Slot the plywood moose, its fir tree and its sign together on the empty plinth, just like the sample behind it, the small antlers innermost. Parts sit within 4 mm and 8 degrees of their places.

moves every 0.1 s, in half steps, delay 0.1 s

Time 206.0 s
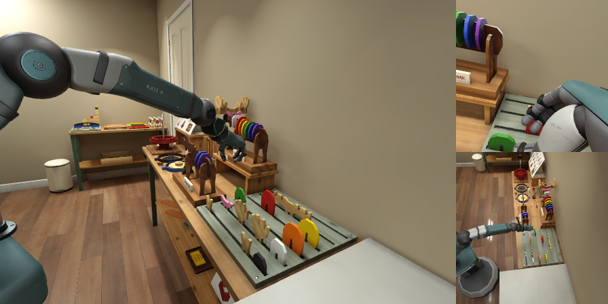C515 R506557440488587548597500525024t515527624i524566625m506566625e430492341

B546502529
B543501526
B540501523
B536501522
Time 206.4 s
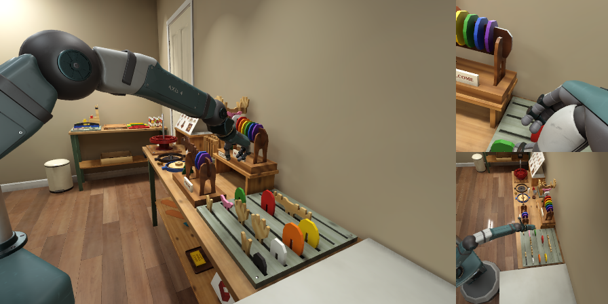C515 R509557444483587546594500535024t515527624i524566625m506566625e443492337

B533501520
R500498500 B529500517
R503498497 B525500513
B521500512
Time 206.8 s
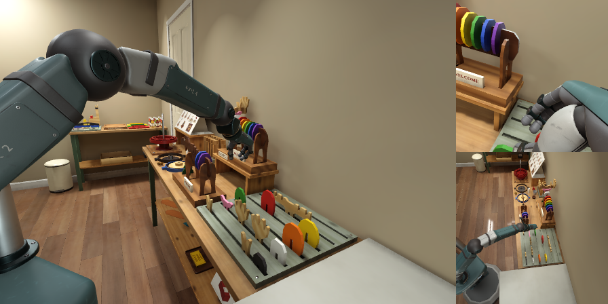C515 R512557447480587545591500541024t515527624i524566625m506566625e452492336

R497500500 B518500511
B514500509
B510500507
B506500505
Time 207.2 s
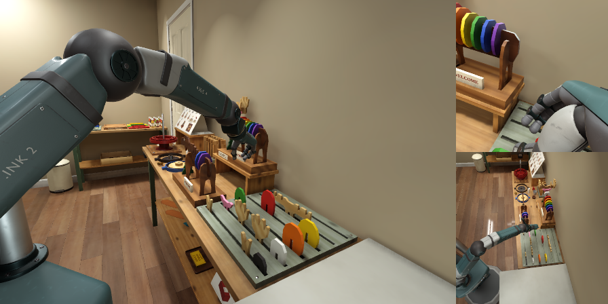C515 R514557447478587544590500544024t515527624i524566625m506566625e457492335

hold
hold
hold
R503524510 B500500500
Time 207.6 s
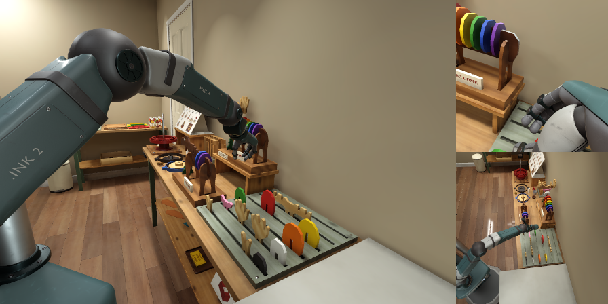C515 R514557447478587544590500544024t515527624i524566625m506566625e457492335

R506550523500498500500
R509570533499496498500
R510580537
R510588537499498498500
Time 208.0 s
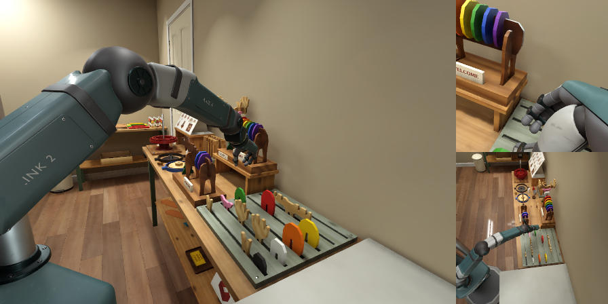C515 R516568453478588543589500546024t515527624i524566625m506566625e461502342

R509592536497498500500
R507588527
R506580518502498499500
R503564508
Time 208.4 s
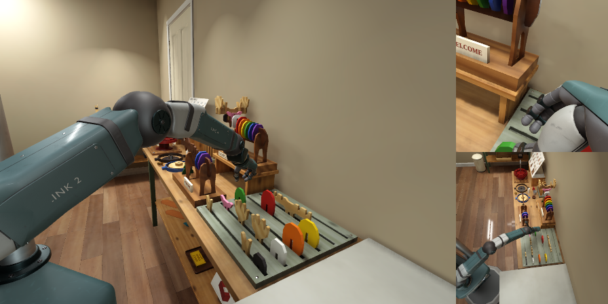C515 R518588460477588541588501547024t515527624i524566625m506566625e464517349

R501548502500500500500
R500526500
hold
hold
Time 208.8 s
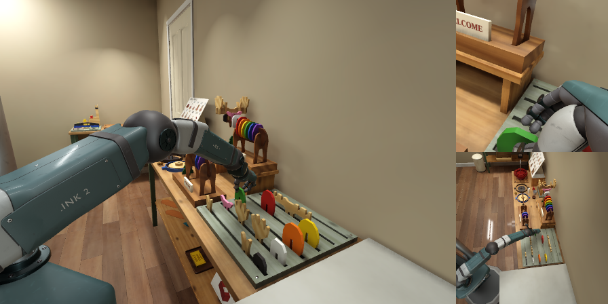C515 R518597461477588541588500548024t515527624i524566625m506566625e465521350

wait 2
Rt500505500i500495500m500495500
hold
Rt500505500i500495500m500495500
Rt500504500i500495500m500495500
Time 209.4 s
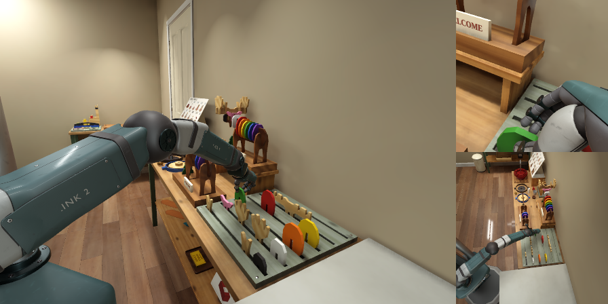C515 R518597460477588541588500548016t515531624i524562625m506562625e465521350

Rt500504500i500495500m500495500
Rt500504500i500494500m500495500
Rt500504500i500494500m500495500
Rt500499500m500499500
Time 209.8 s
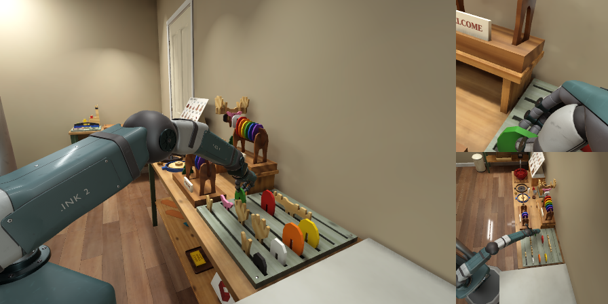C515 R518597460477588541588500548007t515535625i524557626m506557626e465521350

Rt500504499i499498499m500499499
Rt501510497i499498498m500497498
Rt501513496i499497498m500496498
Ri499496498
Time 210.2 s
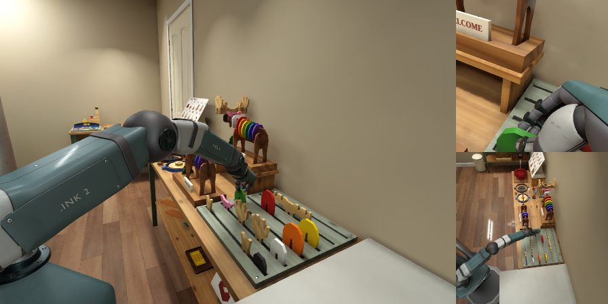C515 R518597460477588541588500548005t515536624i524556625m507556625e465521350

Ri499494498m499494498
hold
hold
hold
hold
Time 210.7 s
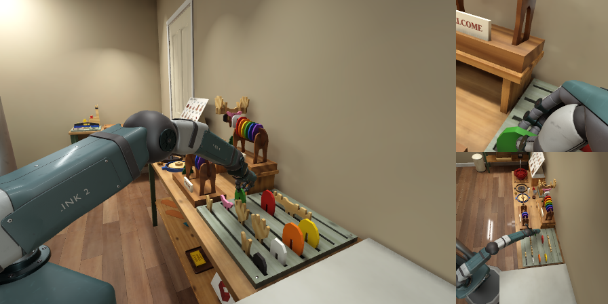C515 R518597460477588541588500548004t515536624i524555625m506555626e465521350

hold
R499496498
R499478498
R502456499
R509434491500502500500
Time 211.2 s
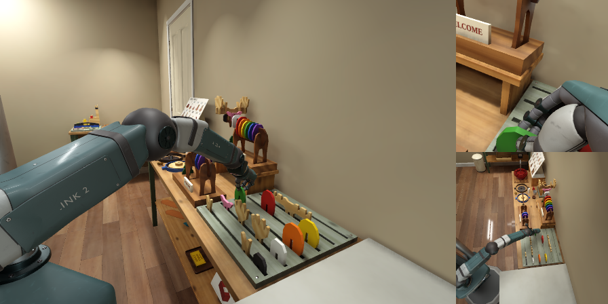C515 R518592460477588541588500548004t515536624i524555625m506555626e465518349

R518418480500504500500
R529412469500506500500
R537412459500508500500
R542412455501510502500
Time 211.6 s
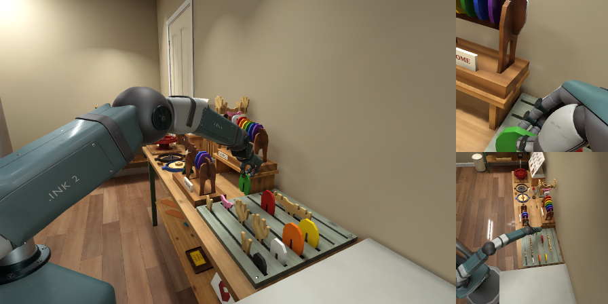C515 R524574454479588543590500544004t515536624i524555625m506555626e465508343

R547414452501510502500
R548418451500510500500
R549418448500510500500
R547416449500510500500
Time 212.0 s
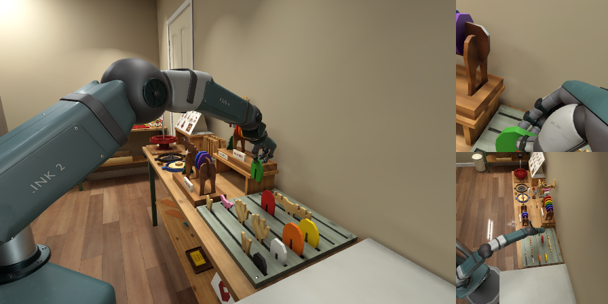C515 R534555444482588545593500536004t515536624i524555625m506555626e466499336

R548416451500510500500
R548418451501512502500
R547420452500512503500
R542428455498508501500
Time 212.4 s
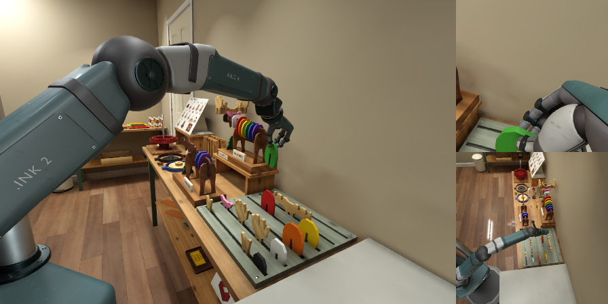C515 R544537433485587547596501528004t515536624i524555625m506555626e468494330

R533442464500506500500
R521468478500504500500
R507490493
hold
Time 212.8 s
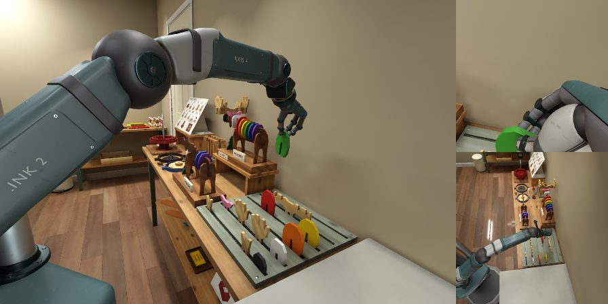C515 R549529428487588547597501525004t515536624i524555625m506555626e469494328

R500500500
B500500499
B498500494
B494500483
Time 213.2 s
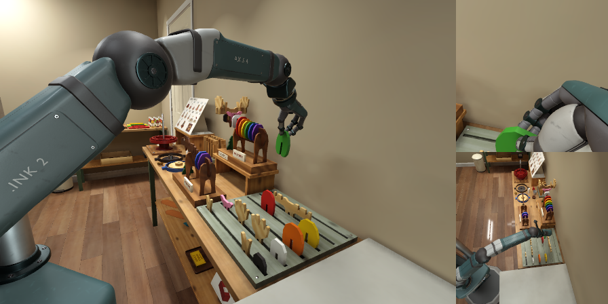C515 R550529427487588547597501525004t515536624i524555625m506555626e469494328

B488500470
R500498497 B484501458
R500498497 B480501448
R502500496 B477501440
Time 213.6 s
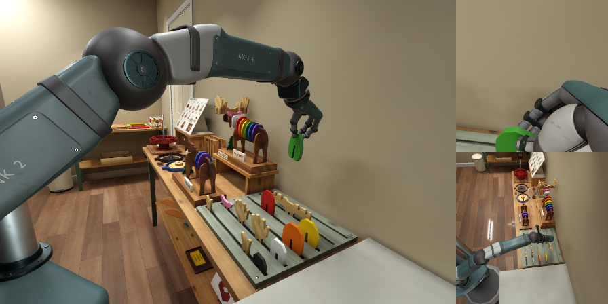C515 R560529411493588548599501512004t515536624i524555625m506555626e468494323

B475501434
B473502428
B472502425
B471502425
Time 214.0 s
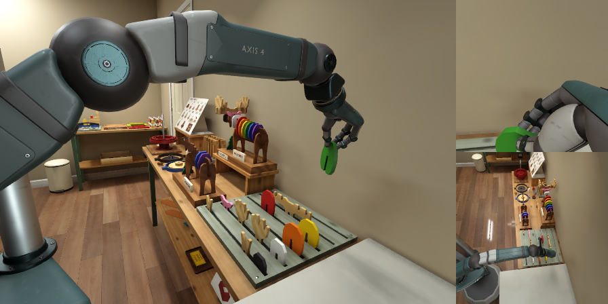C515 R574529380504588548600501491004t515536624i524555625m506555626e464494314

R500498500 B472502428
R501500498501502498500 B474502430
R501500498 B476502436
R501498498500500500500 B478501443
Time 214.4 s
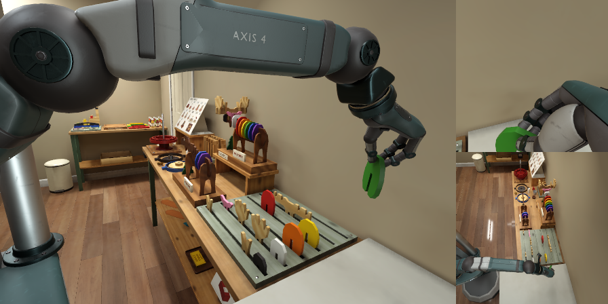C515 R580529348515587547595501469004t515536624i524555625m506555626e458493307

R499498502 B482501453
R499500502 B486501462
B490501473
R500500500 B495501486
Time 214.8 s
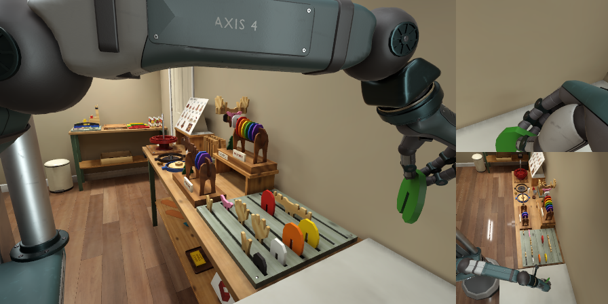C515 R580529331520587545591501458004t515536624i524555625m506555626e454494304

R499500504 B498500496
B497500499
B492500498
B488500496
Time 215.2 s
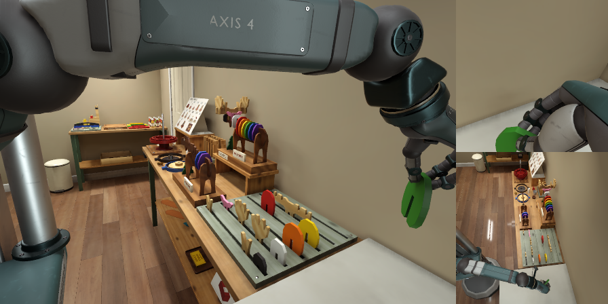C515 R579530331520587544590501457004t515536624i524555625m506555626e453494305

B484501496
B480501496
B476500497
B472500497
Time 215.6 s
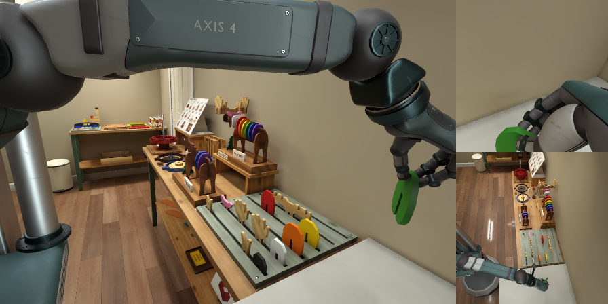C515 R575529334521587544590501456004t515536624i524555625m506555626e449494311

B468500495
B465501493
B462501492
B458501492
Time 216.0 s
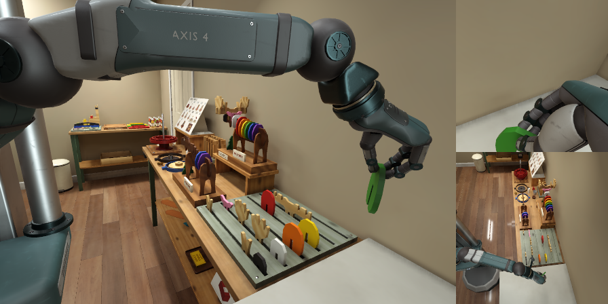C515 R567529343522587544589501454004t515536624i524555625m506555626e441494322

B454500492
B451501491
B449501488
B446501488
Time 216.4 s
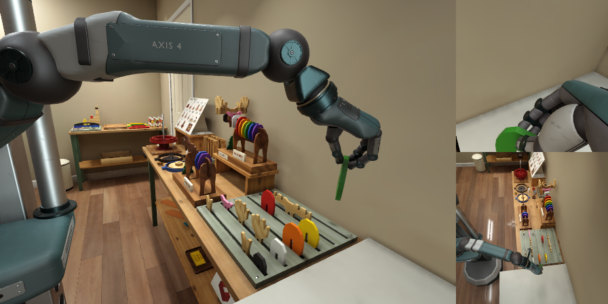C515 R557529354523587543587501451004t515536624i524555625m506555626e430494338

B442501489
B440501488
B438501488
B436500487
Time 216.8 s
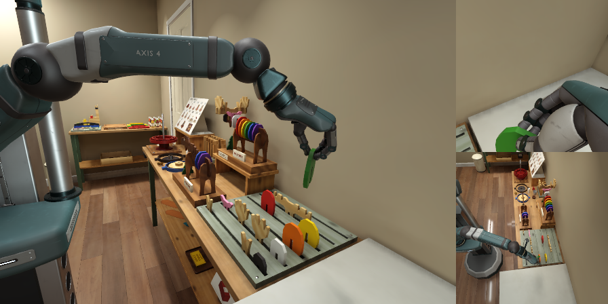C515 R546529370525587542585501447004t515536624i524555625m506555626e418494359

B434500487
B431501484
B430501483
B429501485
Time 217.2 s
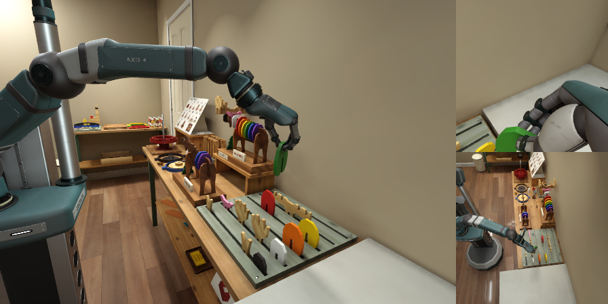C515 R533529388527587541582501443004t515536624i524555625m506555626e405494382

B428501485
B427501483
B426501483
B425501483
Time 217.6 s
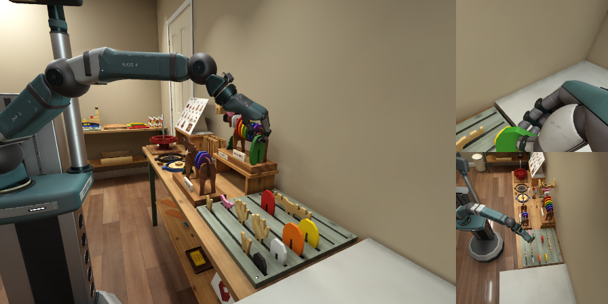C515 R520529408529587539579501439004t515536624i524555625m506555626e392494409

B425501483
Ri498494498m500494496 B425501483
B425501482
B425501483
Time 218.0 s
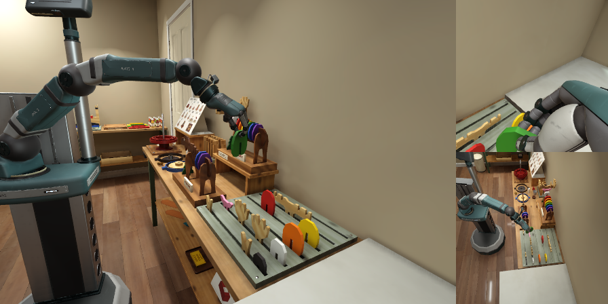C515 R508529429531587538576501435004t515536624i524555625m507555625e380494437

B426501483
B426501483
B427501483
B428501483
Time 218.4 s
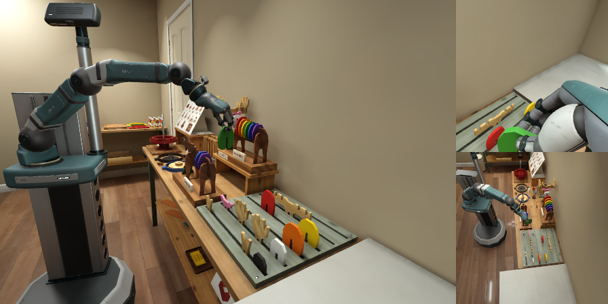C515 R498529450533587536573501431004t515536624i524555625m507555625e370494465

B430501484
B433501485
B434501485
B436501485
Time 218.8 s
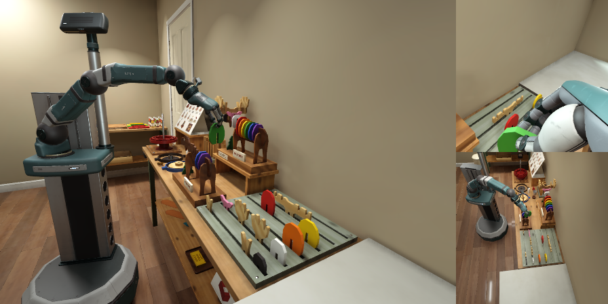C515 R489529470535587534569501428004t515536624i524555625m507555625e362494491

Ri499495498m499495498 B438501486
B441501487
B443501487
B446501488
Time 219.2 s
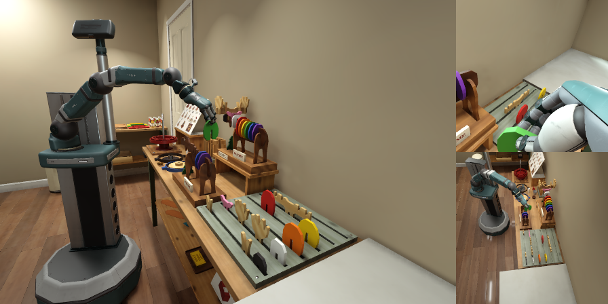C515 R482529488536587533566501425004t515536624i524555625m506555625e356494514

B449501489
B452501490
B455501491
B459501492
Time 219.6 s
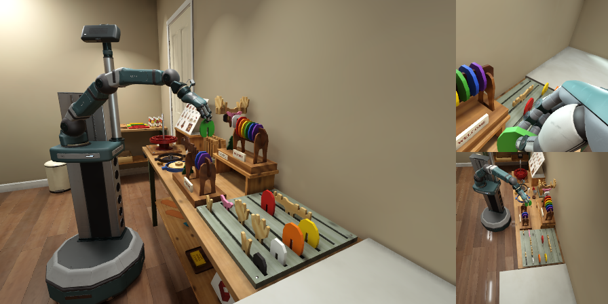C515 R477529502537587531563501423004t515536624i524555625m506555625e352494533

B462501493
B465500493
B469500495
B473500494
